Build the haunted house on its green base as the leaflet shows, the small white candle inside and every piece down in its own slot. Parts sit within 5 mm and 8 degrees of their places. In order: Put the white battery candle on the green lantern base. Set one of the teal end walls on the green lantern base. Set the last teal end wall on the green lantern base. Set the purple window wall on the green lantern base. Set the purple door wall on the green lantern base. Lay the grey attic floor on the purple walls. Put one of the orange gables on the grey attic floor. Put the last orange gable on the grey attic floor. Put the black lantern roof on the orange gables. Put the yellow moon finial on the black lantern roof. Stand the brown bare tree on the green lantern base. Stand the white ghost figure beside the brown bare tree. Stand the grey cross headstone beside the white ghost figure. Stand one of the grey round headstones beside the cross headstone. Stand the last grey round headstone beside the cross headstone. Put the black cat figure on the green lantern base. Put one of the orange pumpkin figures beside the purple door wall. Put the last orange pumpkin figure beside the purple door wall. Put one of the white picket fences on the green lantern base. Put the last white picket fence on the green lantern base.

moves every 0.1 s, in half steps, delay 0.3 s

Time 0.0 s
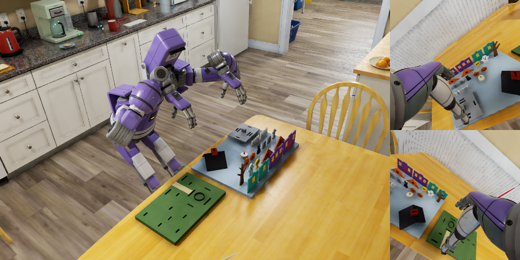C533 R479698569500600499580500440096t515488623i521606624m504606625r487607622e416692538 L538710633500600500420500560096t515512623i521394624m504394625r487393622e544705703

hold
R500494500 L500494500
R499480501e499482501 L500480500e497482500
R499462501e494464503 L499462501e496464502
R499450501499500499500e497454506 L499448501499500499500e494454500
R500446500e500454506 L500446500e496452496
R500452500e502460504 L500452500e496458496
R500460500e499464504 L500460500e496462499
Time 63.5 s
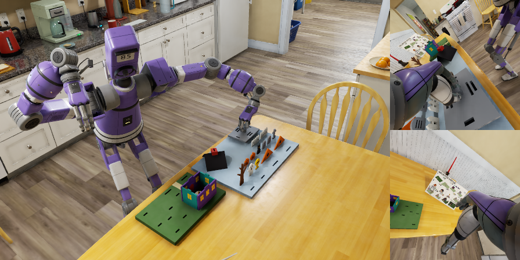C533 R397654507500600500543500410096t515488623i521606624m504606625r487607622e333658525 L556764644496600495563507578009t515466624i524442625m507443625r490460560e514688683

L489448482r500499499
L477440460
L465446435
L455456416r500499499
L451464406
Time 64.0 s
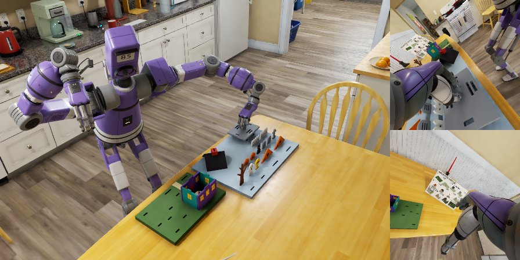C533 R398654508500600500543500410096t515488623i521606624m504606625r487607622e333658525 L555757642496600495563507578009t515466624i524443625m507443626r490458557e513685686

L448472403
L446476402
L448478403
L448478400
L449480402
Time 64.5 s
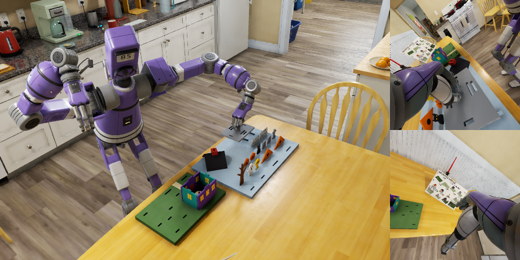C533 R397654508500600500543500410096t515488623i521606624m504606625r487607622e333658525 L543746620496600495563506578009t515466624i524443625m507443626r490457556e512683687

L449482402
L449482402e523524445
L448482403
L448482403
L446486402
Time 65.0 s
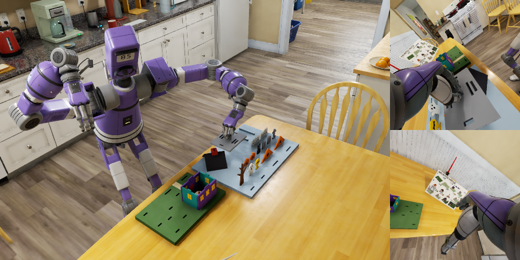C533 R397654508500600500543500410096t515488623i521606624m504606625r487607622e333658525 L529741593496600495563506578009t515466624i524443625m507443626r490457556e517690677

L446484399
L448484400
L446484402e506510413
L445486403e502504409
L445488403e495504408
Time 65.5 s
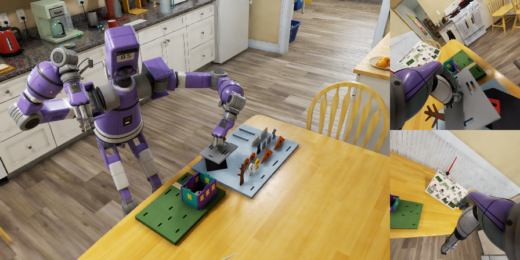C533 R397654508500600500543500410096t515488623i521606624m504606625r487607622e333658525 L515736567496600495563506578009t515466624i524443625m507443626r490457556e522696657

L446492405e489502408
L449496407e484504412
L454504417e480504419
L462516432
L474530457
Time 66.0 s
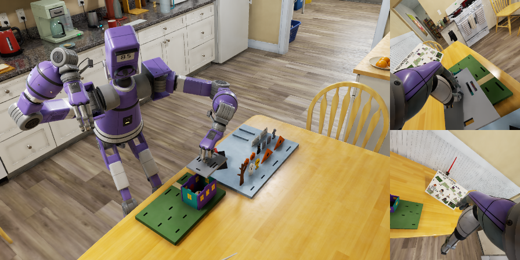C533 R397654508500600500543500410096t515488623i521606624m504606625r487607622e333657525 L501733540495600495563506577009t515466624i524443625m507443626r490457556e522698632

L486536479
L495530493
L501518499
L501508501
L500502500499498499500
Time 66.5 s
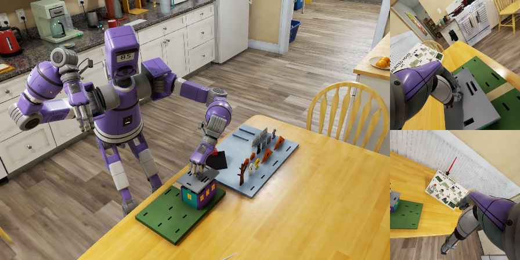C533 R397654507500600500543500410096t515488623i521606624m504606625r487607622e333658525 L492739525495600495563506578009t515466624i524443625m507443626r490457556e517701617

hold
L500498500500500500500
hold
Lt503481493
hold
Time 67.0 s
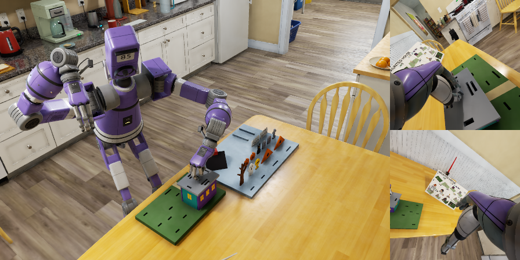C533 R397654507500600500543500410096t515488623i521606624m504606625r487607622e333658525 L492741525496600494562507578009t515466624i524443625m507443626r490457556e517702617

hold
L500500500
L499502499497500500500
L499506499
L500510500
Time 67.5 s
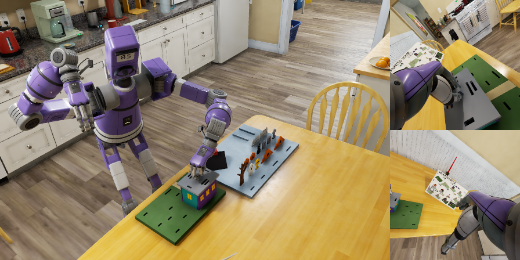C533 R397654507500600500543500410096t515488623i521606624m504606625r487607622e333658525 L492741525496600495562507578009t516466624i524443625m507443626r490457556e517702617

L500510500
L500510500
L500512500
L500510500
hold
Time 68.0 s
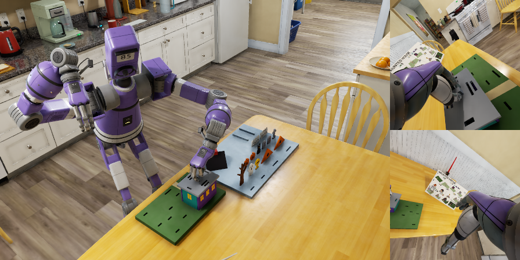C533 R397654507500600500543500410096t515488623i521606624m504606625r487607622e333658525 L492743524496600493562508578009t516466624i524443625m507443626r490457556e517703618

hold
Lt502486495i498507497m499508496
L500498500t500495499i499502499m499503499
Lt500501500i500499500m500499500
L500496500t500501500i500499500
L500486500t500501500i500498500m500498500
L501472501500498500500t500502500i500498500m500498500
L506456505500492500500t500505500i500493500m500493500r500501502
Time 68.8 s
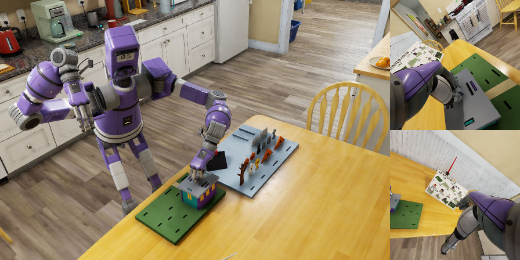C533 R397654507500600500543500410096t515488623i521606624m504606625r487607622e333658525 L492745524496600493562508578011t516468624i524442625m507442626r490457556e517704618

L516444512500484500500t500506500i500493500m500492499r500501505
L539444525500478500500t500503500r500503506
L558458540500472500500m499497500r500502506e522470556
L576476551500468500500i500499500r500501505
L582494556501464501500
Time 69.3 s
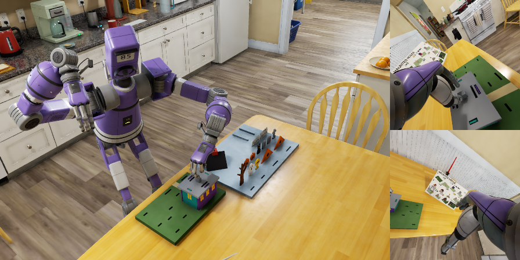C533 R397654507500600500543500410096t515488623i521606624m504606625r487607622e333658525 L493737525496600493559508580020t516472624i524437625m507437626r490458557e518700620

L582508556501464501500r500500502
L580516555500462500500
L577522555500462500500
L573522554500462500500
L572524552500462500500
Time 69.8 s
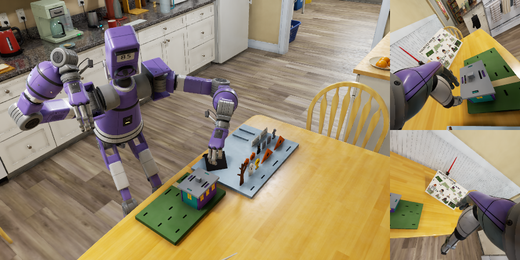C533 R397654508500600500543500410096t515488623i521606624m504606625r487607622e333658525 L513730539498600492531508595026t515474624i524433625m506432626r490460565e523696637

L569524549500464500500e497490554
L570524551500464500500
L569524552500462500500
L569524555500462500500
L569522555500462500500
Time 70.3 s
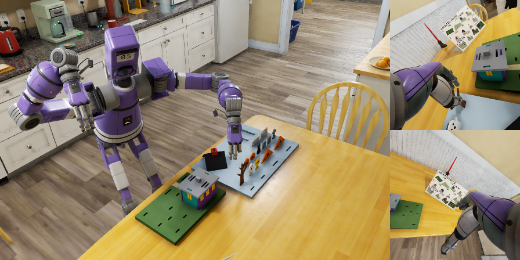C533 R397654508500600500543500410096t515488623i521606624m504606625r487607622e333658525 L533736553501600492496508600026t515474624i524433625m506432626r490460566e523695654

L570520556500462500500
L572518558501462499500
L573518559501462499500
L576518562500462500500
L576520565500464500500
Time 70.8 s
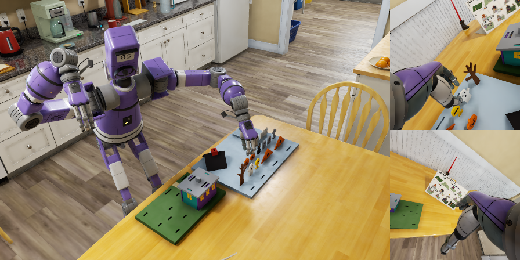C533 R397654508500600500543500410096t515488623i521606624m504606625r487607622e333658525 L552742568503600492461508592026t515474624i524433625m506432626r490460566e521693666

L576526565500464500500
L566538555500468500500
L550550543501474499500
L529554524501482499500
L512552511500490500500
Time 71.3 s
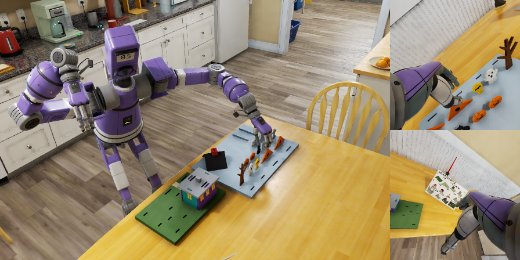C533 R397654508500600500543500410096t515488623i521606624m504606625r487607622e333658525 L572748585505600494432508573026t515474624i524433625m506432626r490460566e519692672

L503542503e502506491
L500528500
hold
hold
L500500500
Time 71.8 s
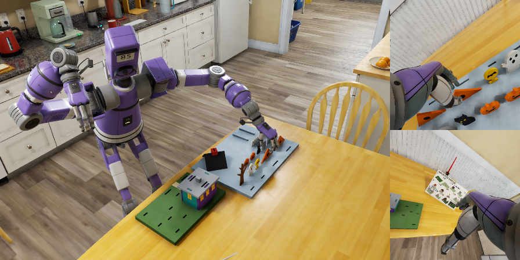C533 R397654507500600500543500410096t515488623i521606624m504606625r487607622e333658525 L579761591505600495422507563026t515474624i524433625m506432626r490460566e519695670

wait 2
Lt500495500i500505500m500506500
hold
Li500505500m500506500
Lt499496500i500506500m500506500
Li500505500m500506500
Lt500496500i500506500m500506500
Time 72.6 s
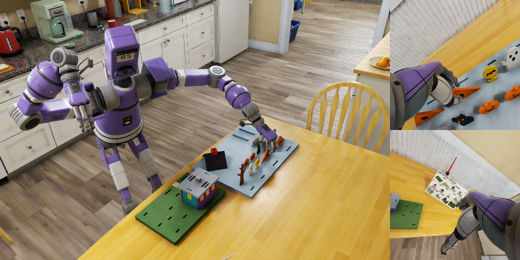C533 R397654508500600500543500410096t515488623i521606624m504606625r487607622e333658525 L579762591506600495423508563019t516470624i524436626m506437626r490460566e519695670

Lt500496500i500506500m500506500
Lt500496500i500506500m500506500
Lt500495500i500505499m500502499
Lt500495498i499502499m500503498
Lt501489496i498504498m500505497r500499498
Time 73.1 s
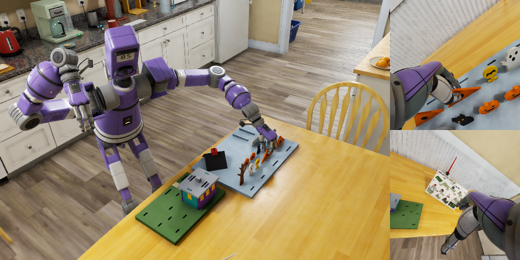C533 R397654508500600500543500410096t515488623i521606624m504606625r487607622e333658525 L579762591506600495423508563005t515465624i524445626m506445626r490460566e519695670

Lt502485494i498506497m499507496r500500497
Lt502486495r500500497
Li498508497m499508496r500500497
Lr500500497
Lr500500497
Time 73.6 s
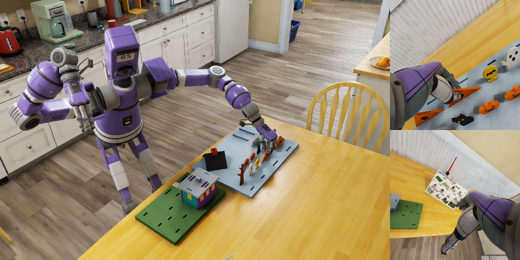C533 R397654507500600500543500410096t515488623i521606624m504606625r487607622e333658525 L579762591506600495423508563001t515463624i524447625m506447626r490459564e519695670

hold
L500494500t501486495i499507497r500499497
L500484500
L497466503
L492448506r500499499
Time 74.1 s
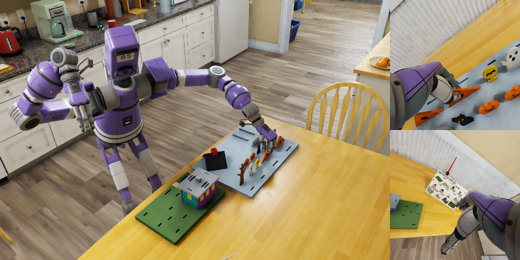C533 R397654507500600500543500410096t515488623i521606624m504606625r487607622e333658525 L579762591506600495423508563001t515463624i523447625m506447625r490460560e519695670

L475436510
L452436513
L433444499r500499499
L422454472
L421460447
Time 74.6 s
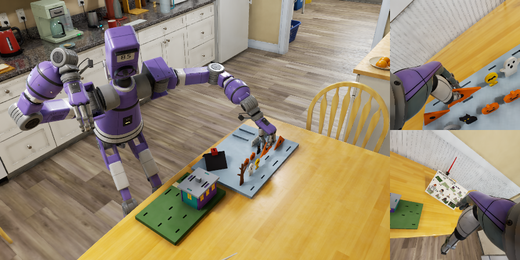C533 R397654507500600500543500410096t515488623i521606624m504606625r487607622e333658525 L577752592506600495422508563001t515463624i524447625m506447625r490458557e518692674

L425466428
L429472421
L430476419500500500500e521516435
L428476415
L431478418
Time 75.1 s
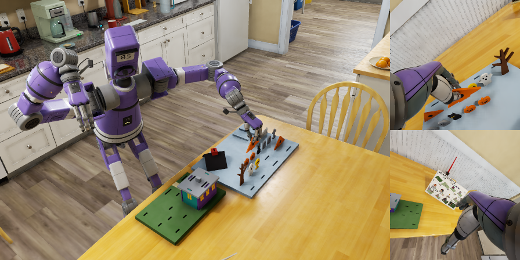C533 R397654508500600500543500410096t515488623i521606624m504606625r487607622e333658525 L557740583506600495422508563001t515463624i524447625m506447625r490457556e518690675

L430482419
L426482418
L429482421
L426482421e497506402
L423484421e490502399
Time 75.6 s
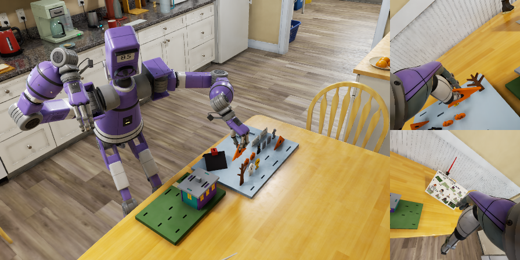C533 R397654508500600500543500410096t515488623i521606624m504606625r487607622e333658525 L539734561506600495422508563001t515463624i524447625m506447625r490457556e523695655

L423486421e483500397
L425490425500500497500e476502402
L422492425e470502402
L426498430e467502412
L437504439e466502425
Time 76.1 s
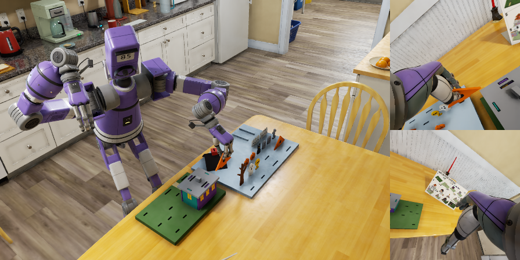C533 R397654507500600500543500410096t515488623i521606624m504606625r487607622e333658525 L519729540506600495422508562001t515463624i524447625m506447625r490457556e522697629

L448510450
L465520465
L479526481
L493524493
L499518499
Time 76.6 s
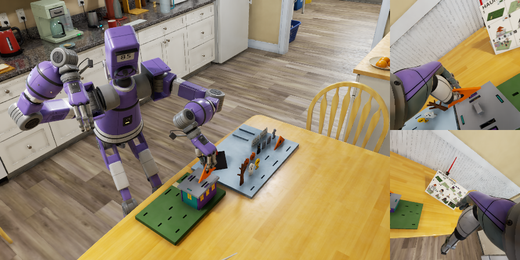C533 R397654507500600500543500410096t515488623i521606624m504606625r487607622e333658525 L501729522507600495422509562001t515463624i524447625m506447625r490457556e513697607

hold
L500502500
hold
hold
hold
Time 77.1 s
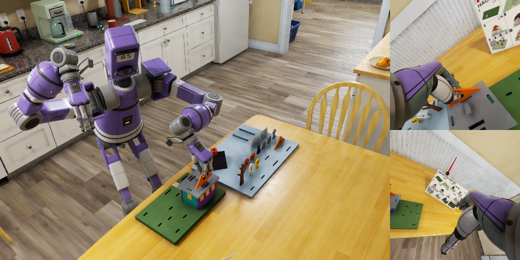C533 R397654508500600500543500410096t515488623i521606624m504606625r487607622e333658525 L498734520507600495422509562001t515463624i524447625m506447625r490457556e511700604

L501500499501498501500
L503502497503498506500
L503504497503500506500
L503508500503500503500
L503510500
L500512500
L500512500
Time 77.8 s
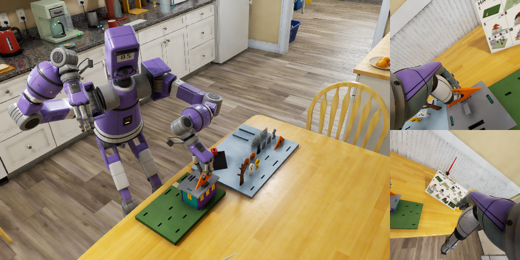C533 R397654507500600500543500410096t515488623i521606624m504606625r487607622e333658525 L499735519505600496422506562001t515463624i524447625m506447625r490457556e511700604

L500510500
L500508500
hold
hold
L500500500t501489497i498505499m500505498
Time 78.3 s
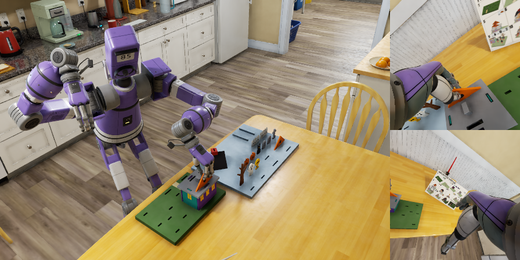C533 R397654507500600500543500410096t515488623i521606624m504606625r487607622e333658525 L499737519505600497422505562001t515463624i524447625m506447625r490457556e511702604

L500498500t500496499i499502499m500502499
Lt500501500i500500499m500499500
L500496500t500501500i501499500
L500488500t500501500i500498500m500498500
L500476500t500502500i500497500m500498500
L504462504t500506500i500493500m500493500r500501502
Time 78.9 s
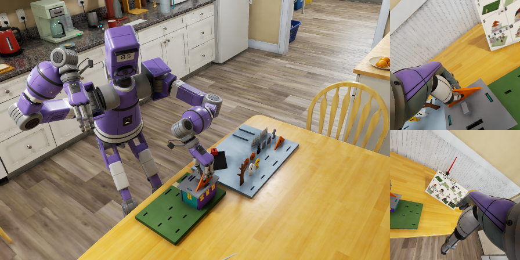C533 R397654507500600500543500410096t515488623i521606624m504606625r487607622e333658525 L499738519504600497422505562003t515465624i524447625m506446626r490457556e510702604

L512456511t500507500i500490500m500490500r500501505e510472507
L531464526t500504500r500503506
L550476543r500502506
L566492558r500501505
L576502568
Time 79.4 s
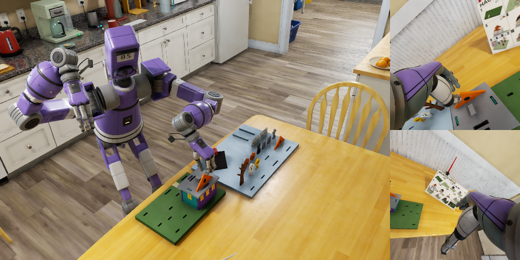C533 R397654507500600500543500410096t515488623i521606624m504606625r487607622e333658525 L501729521505600497422506562019t515471624i524437625m506437626r490458559e512698604

L581510572r500500502e534498593
L582514573e528496594
L582518573e521498595
L579518570e514498591
L579518567e508494586
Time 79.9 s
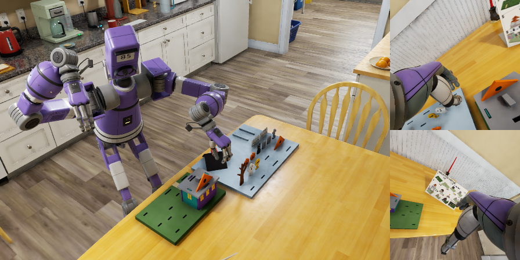C533 R397654507500600500543500410096t515488623i521606624m504606625r487607622e333658525 L519729538505600497422506562022t515472624i524435625m506435626r490460565e520697623

L581520569499500499500
L581520572
L581520572
L579520570
L579520570
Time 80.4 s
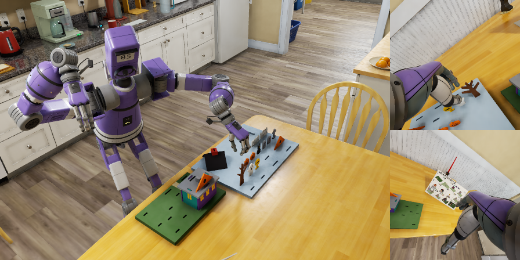C533 R397654507500600500543500410096t515488623i521606624m504606625r487607622e333658525 L541734557505600496422506562022t515472624i524435625m506435626r490460566e523696647

L579518570
L579516570
L582516573499500499500
L580516573
L578516575
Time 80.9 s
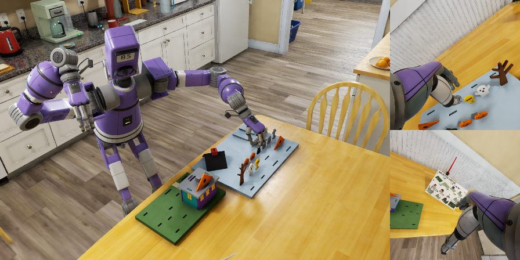C533 R397654508500600500543500410096t515488623i521606624m504606625r487607622e333658525 L562739576505600496422506562022t515472624i524435625m506435626r490460566e521693665

L574516573
L575518577
L571522579
L567528581
L560534577500500497500
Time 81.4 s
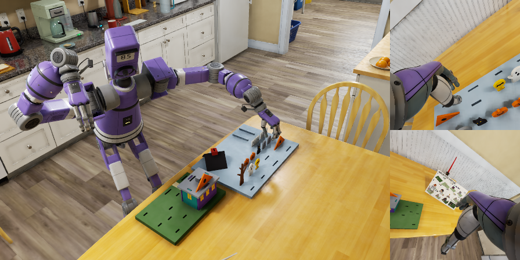C533 R397654508500600500543500410096t515488623i521606624m504606625r487607622e333658525 L583743596505600496422507562022t515472624i524435625m506435626r490460566e518691673

L548544563
L535554548e504510490
L520556526
L507546510
L500540503
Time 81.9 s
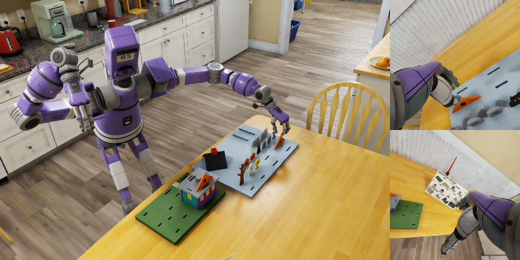C533 R397654508500600500543500410096t515488623i521606624m504606625r487607622e333658525 L599753615506600495422508562022t515472624i524435625m506435626r490460566e518692675

L500526500
L500512500
hold
L500500500
hold
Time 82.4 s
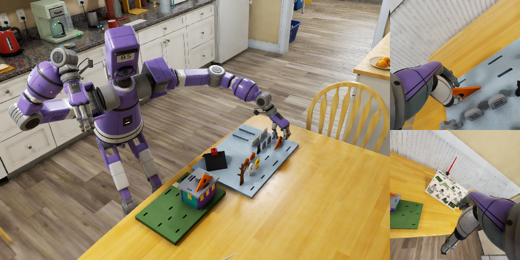C533 R397654508500600500543500410096t515488623i521606624m504606625r487607622e333658525 L600763617506600495422508562022t515472624i524435625m506435626r490460566e519695672

hold
Lt500497500i500502500m500504500
Lt500495500i500504500m500506500
Lt500495500i500504500m500506500
Lt500495500i500505500m500506499
Lt500495500i500505500m500506499
Lt500496500i500505500m500505500
